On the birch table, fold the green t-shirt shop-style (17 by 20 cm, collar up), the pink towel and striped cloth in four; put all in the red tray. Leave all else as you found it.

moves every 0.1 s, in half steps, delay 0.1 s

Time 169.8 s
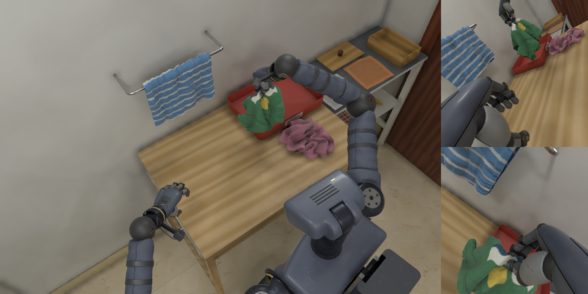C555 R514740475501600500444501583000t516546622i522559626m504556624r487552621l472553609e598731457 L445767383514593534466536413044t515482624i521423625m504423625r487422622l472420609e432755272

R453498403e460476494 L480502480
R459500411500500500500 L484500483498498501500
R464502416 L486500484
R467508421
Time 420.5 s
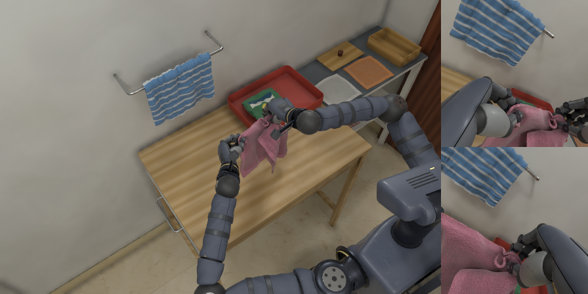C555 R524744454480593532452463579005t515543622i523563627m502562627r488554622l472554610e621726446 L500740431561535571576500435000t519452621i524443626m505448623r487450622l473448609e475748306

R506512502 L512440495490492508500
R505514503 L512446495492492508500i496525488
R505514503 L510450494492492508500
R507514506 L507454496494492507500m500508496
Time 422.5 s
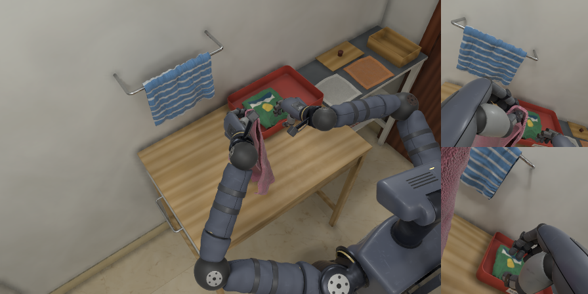C555 R537749458473593524449465579031t515524624i521570625m504570625r488571622l472573610e639733454 L506704428552548571581500441000t519452621i521441626m504449623r487450622l473448609e479730319

R553516512484490514500t500497500i500503500m500503500r500503500l500503500 L503456495
R552518514484492512500 L503458495
R548518513484494512500t500497500i500502500m500502500r500502500l500502500 L503460495
R546520512484496512500 L503462495
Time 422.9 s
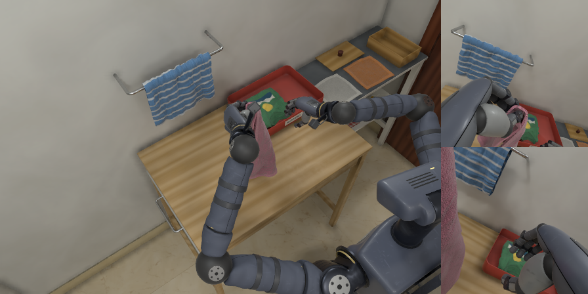C555 R548752460462592512447468579038t514521624i521573625m504573625r488574622l472576610e655742458 L507695427552548571581500441000t519452621i521441626m504449623r487450622l473448609e480726322

R546520512484498512500i500502500m500502500r500501500l500502500 L503464495500498500500
R546522514484498512500i500501500e569526496 L503466497
R548524515484498512500t501499500i500501500r500501500e570528492 L503470497
R548526513482500512500m500501500 L503474497
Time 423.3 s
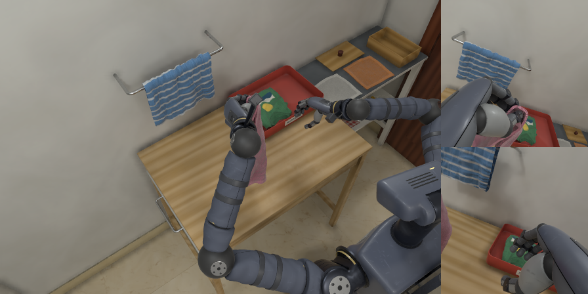C555 R557757463453588501448472581041t514519624i521575625m504575625r487575622l472578610e670748457 L507688426551548571581500442000t519452621i521441626m504449623r487450622l473448609e482722324

R548528513482500514500t500498500i500501500r500501500l500501500 L503476497
R548530513481498516500 L503480497
R550532513481498516500 L501482498e506486500
R550532513481500516500 L502482499
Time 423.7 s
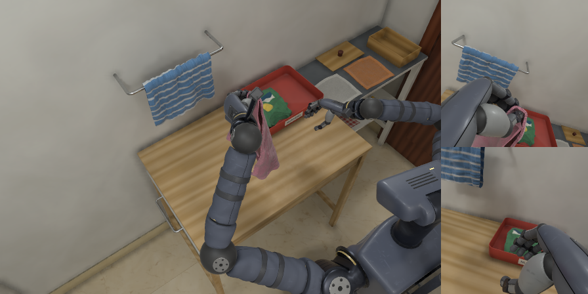C555 R567763465444582489450478584044t515517624i521576625m504576625r487576622l472579610e685756452 L508683425551548571581500442000t519452621i521441626m504449623r487450622l473448609e484719325

R548532513481500516500 L501484498
R531522508487500509500 L501490498
R512508503
hold
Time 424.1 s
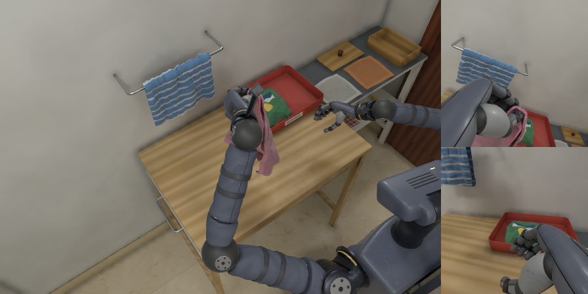C555 R575768467437575481452482586044t515517624i521576625m504576625r487576622l472579610e695759448 L508680425551548571581500442000t519452621i521441626m504449623r487450622l473448609e484718325

R498500499500500500500
hold
hold
hold
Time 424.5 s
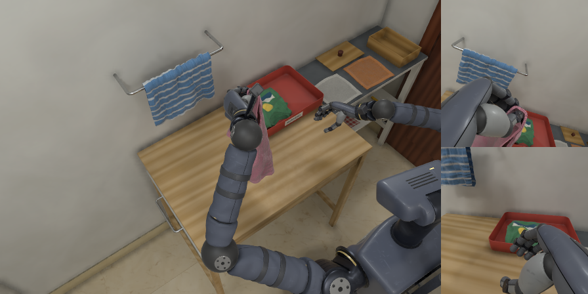C555 R575768467437575481452482586044t515517624i521576625m504576625r487576622l472579610e695759448 L508681425551548571581500442000t519452621i521441626m504449623r487450622l473448609e484718325

hold
hold
hold
hold
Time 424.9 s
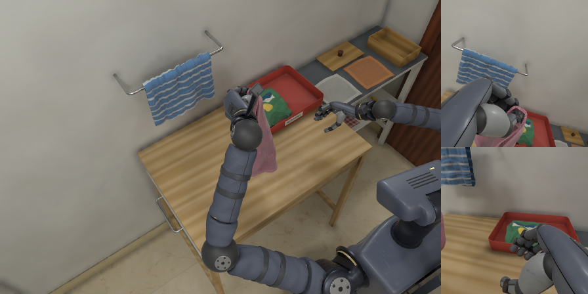C555 R575768467437575481452482586044t515517624i521576625m504576625r487576622l472579610e695759448 L508681425551548571581500442000t519452621i521441626m504449623r487450622l473448609e484718325

hold
hold
hold
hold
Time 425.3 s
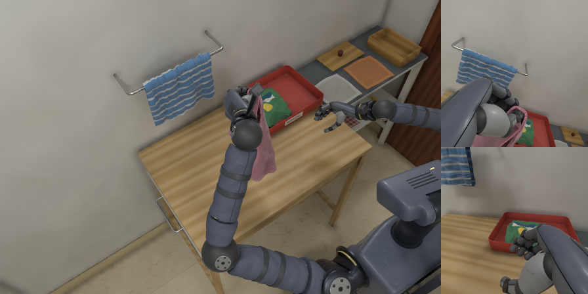C555 R575768467437575481452482586044t515517624i521576625m504576625r487576622l472579610e694759448 L508681425551548571581500442000t519452621i521441626m504449623r487450622l473448609e484718325

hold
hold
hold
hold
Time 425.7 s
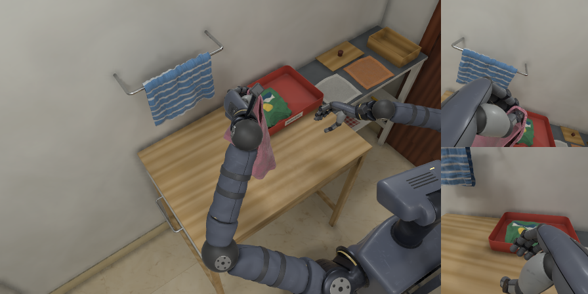C555 R575768467437575481452482586044t515517624i521576625m504576625r487576622l472579610e694759448 L508681425551548571581500442000t519452621i521441626m504449623r487450622l473448609e484718325

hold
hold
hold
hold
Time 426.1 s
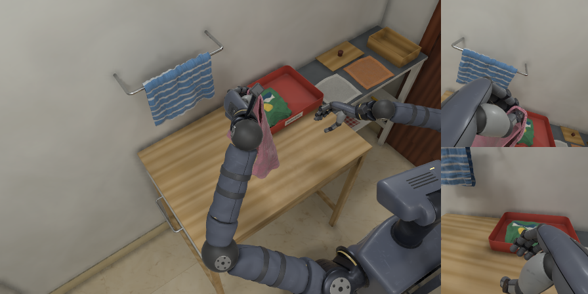C555 R575768467437575481452482586044t515517624i521576625m504576625r487576622l472579610e694759448 L508681425551548571581500442000t519452621i521441626m504449623r487450622l473448609e484718325

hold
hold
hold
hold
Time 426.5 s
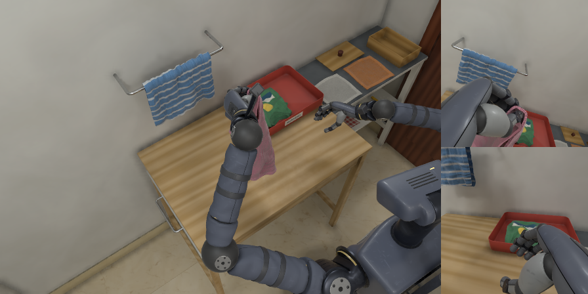C555 R575768467437575481452482586044t515517624i521576625m504576625r487576622l472579610e694759448 L508681425551548571581500442000t519452621i521441626m504449623r487450622l473448609e484718325

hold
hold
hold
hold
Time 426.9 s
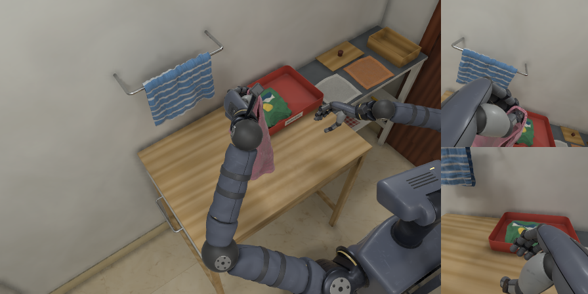C555 R575768467437575481452482586044t515517624i521576625m504576625r487576622l472579610e694759448 L508681425551548571581500442000t519452621i521441626m504449623r487450622l473448609e484718325

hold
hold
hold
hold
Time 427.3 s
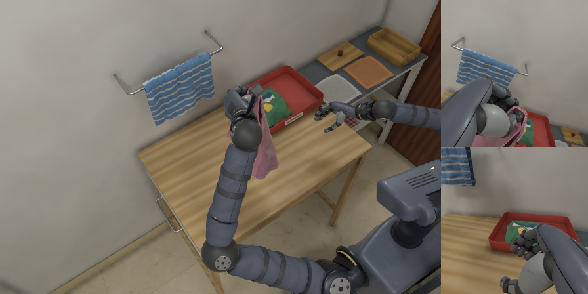C555 R575768467437575481452482586044t515517624i521576625m504576625r487576622l472579610e694759448 L508681425551548571581500442000t519452621i521441626m504449623r487450622l473448609e484718325

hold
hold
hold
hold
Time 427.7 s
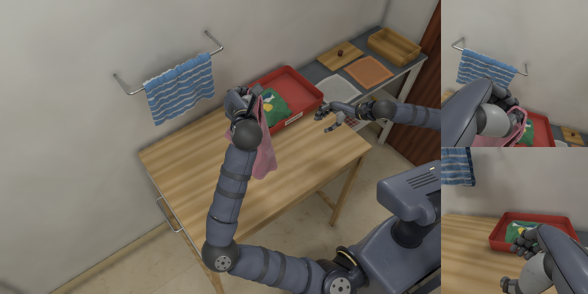C555 R575768467437575481452482586044t515517624i521576625m504576625r487576622l472579610e694759448 L508681425551548571581500442000t519452621i521441626m504449623r487450622l473448609e484718325

R501500498499498504500 L501498502502498501500
R499500496498494506500 L500498506502494499500
R500500494498492508500 L502496509502490499500
R500500494497494510500 L503496511504488499500
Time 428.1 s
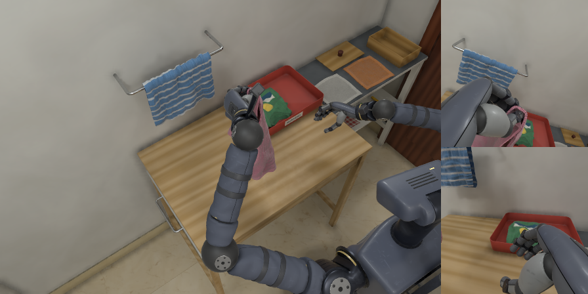C555 R575768466436573478450482585044t515517624i521576625m504576625r487576622l472579610e696760447 L508680426549547573583500444000t519452621i521441626m504449623r487450622l473448609e485717326

R498502491499492512500 L503496513504486499500
R496502491498490514500 L502498515504484499500
R496502491498488516500 L502496517507482498500
R497502489495486517500 L504494518507478498500
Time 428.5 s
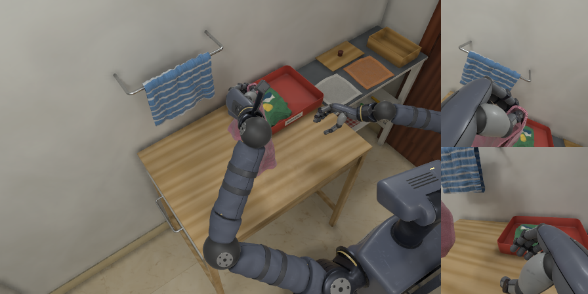C555 R574768464431567473447478582044t515517624i521576625m504576625r487576622l472579610e698762445 L508680429541544580589501454000t519452621i521441626m504449623r487450622l473448609e486715327

R498502485495486519500 L503494519507476498500
R498502485497486520500 L505494522507476498500
R496504484497484520500 L502494523507476498500
R495504486497484520500 L502494523509476498500
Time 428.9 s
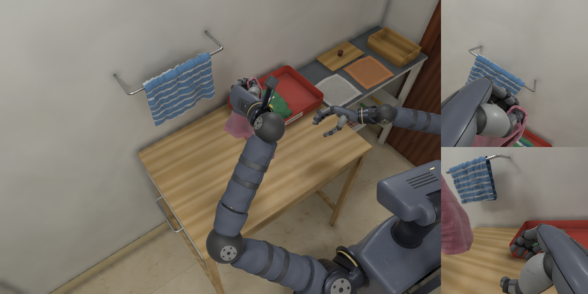C555 R573768461426556464442472576044t515517624i521576625m504576625r487576622l472579610e700764444 L508678434528539588595501469000t519452621i521441626m504449623r487450622l473448609e489712331

R495502488497486520500 L502494523509476498500e520476518
R497502489495488517500 L505494522507478498500
R497502487496488515500 L504494518505480497500
R497502489498488514500 L502496515505482497500
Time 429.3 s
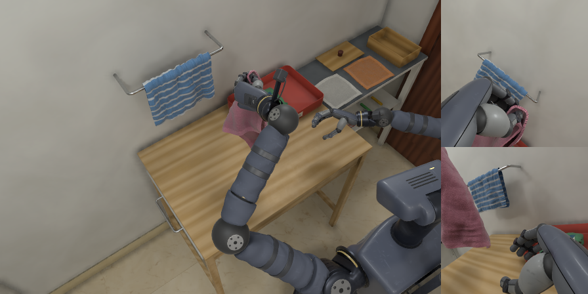C555 R572768458423545455439466571044t515517624i521576625m504576625r487576622l472579610e700769443 L508677439513534593599501486000t519452621i521441626m504449623r487450622l473448609e493707335

R496502493499490512500 L500498515504486499500
R496500493497492512500 L501498513504488499500
R498500493497494510500e495526497 L502498509504488499500
R498500493500494508500 L502496507502490499500
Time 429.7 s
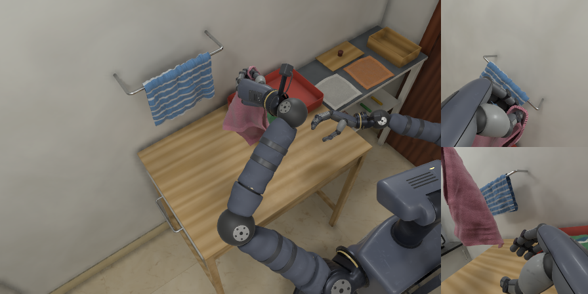C555 R571768456422536449437461567044t515517624i521576625m504576625r487576622l472579610e698776442 L508676442503531595600500497000t519452621i521441626m504449623r487450622l473448609e496705339

R499500496 L501496504
hold
hold
hold
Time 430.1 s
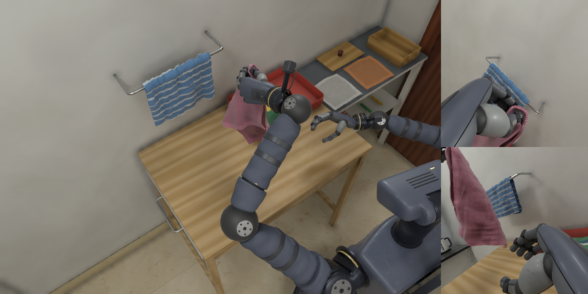C555 R571768455422535448437460566044t515517624i521576625m504576625r487576622l472579610e698778442 L508676443501531595600499499000t519452621i521441626m504449623r487450622l473448609e497704340

hold
hold
hold
hold
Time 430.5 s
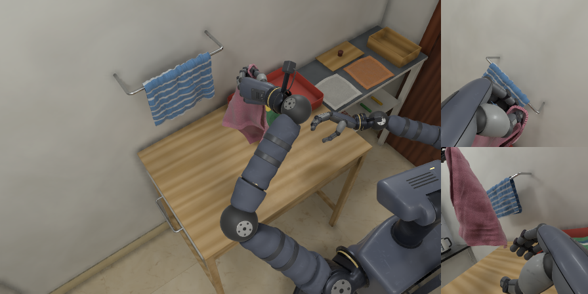C555 R571768455422535448437460566044t515517624i521576625m504576625r487576622l472579610e698778442 L508676443501531595600499499000t519452621i521441626m504449623r487450622l473448609e497704340

hold
L500500500
hold
hold
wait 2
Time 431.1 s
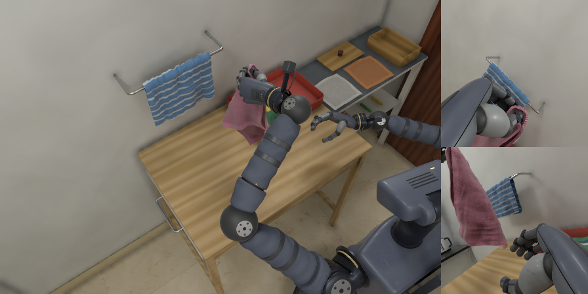C555 R571768455422535448437460566044t515517624i521576625m504576625r487576622l472579610e698778442 L508676443501531595600499499000t519452621i521441626m504449623r487450622l473448609e497704340

hold
hold
hold
hold
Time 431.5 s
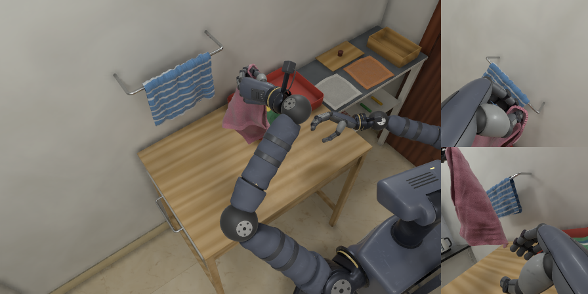C555 R571768455422535448437460566044t515517624i521576625m504576625r487576622l472579610e698778442 L508676443501531595600499499000t519452621i521441626m504449623r487450622l473448609e497704340

hold
hold
hold
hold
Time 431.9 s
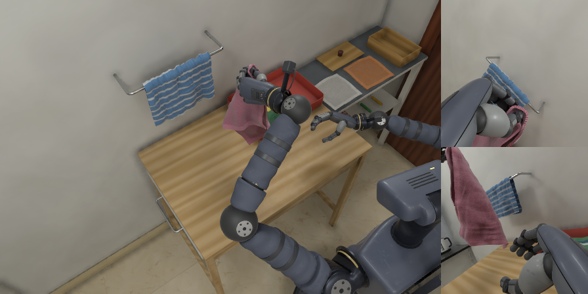C555 R571768455422535448437460566044t515517624i521576625m504576625r487576622l472579610e698778442 L508676443501531595600499499000t519452621i521441626m504449623r487450622l473448609e497704340

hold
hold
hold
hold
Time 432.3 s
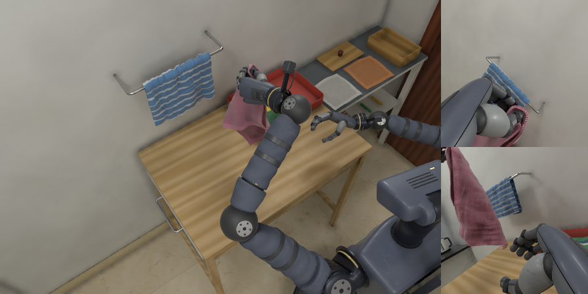C555 R571768455422535448437460566044t515517624i521576625m504576625r487576622l472579610e698778442 L508676443501531595600499499000t519452621i521441626m504449623r487450622l473448609e497704340

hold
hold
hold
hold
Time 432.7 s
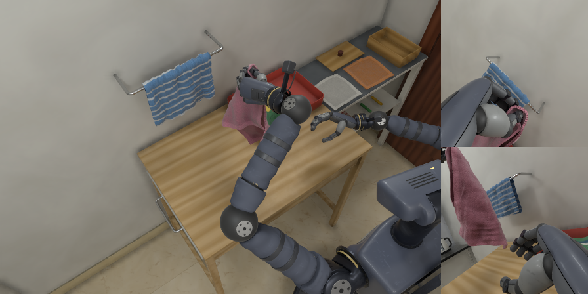C555 R571768455422535448437460566044t515517624i521576625m504576625r487576622l472579610e698778442 L508676443501531595600499499000t519452621i521441626m504449623r487450622l473448609e497704340

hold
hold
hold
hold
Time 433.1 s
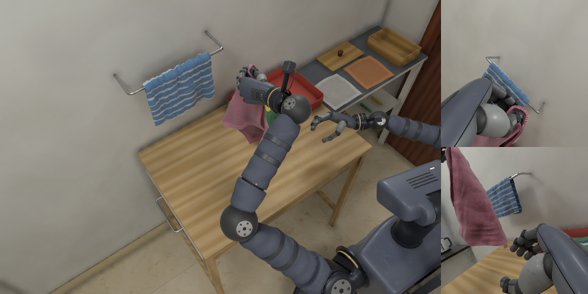C555 R571768455422535448437460566044t515517624i521576625m504576625r487576622l472579610e698778442 L508676443501531595600499499000t519452621i521441626m504449623r487450622l473448609e497704340

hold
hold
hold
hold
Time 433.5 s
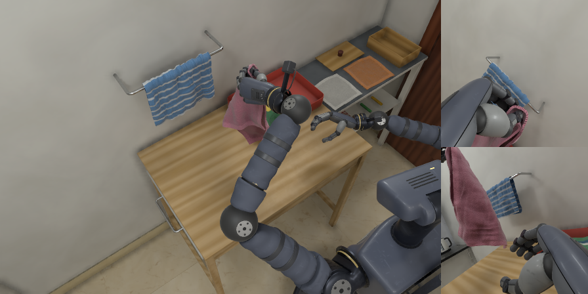C555 R571768455422535448437460566044t515517624i521576625m504576625r487576622l472579610e698778442 L508676443501531595600499499000t519452621i521441626m504449623r487450622l473448609e497704340

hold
R500502500e501494498 L500502500e497496497
Re501492496 Le493490496
Re501492496 Le491488496
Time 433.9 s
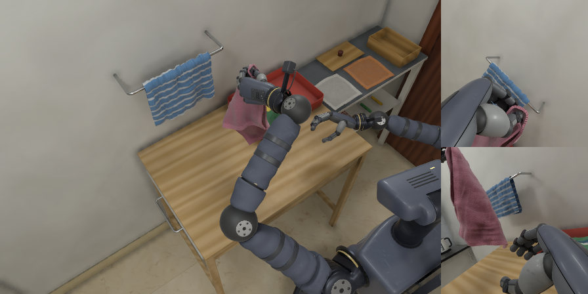C555 R571768455422535448437459566044t515517624i521576625m504576625r487576622l472579610e698777442 L508676443501530595600499499000t519452621i521441626m504449623r487450622l473448609e496703339

Re500492494 Le491486496
Re500490494 Le489482495
Re500486492 Le485478494
Re499486489 Le485476494
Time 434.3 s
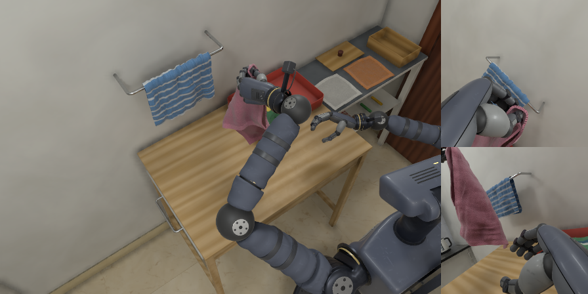C555 R571768455422535448437459566044t515517624i521576625m504576625r487576622l472579610e698775440 L508676443501530595600499499000t519452621i521441626m504449623r487450622l473448609e494700339

Re499486489 Le485474494
Re497488487 Le487474495
Re497486487 Le487474495
Re497486487 Le486476496
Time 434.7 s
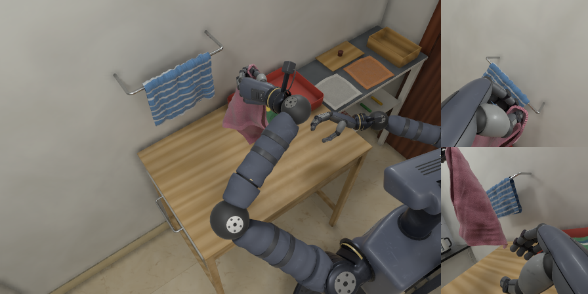C555 R571768455422535448437460566044t515517624i521576625m504576625r487576622l472579610e697772438 L508676443501530595600499499000t519452621i521441626m504449623r487450622l473448609e491694337

Re497488489 Le488476497
R500500500e497488489 Le490478497
Re496490491 Le492480498
Re498492491 L501498498e494484498
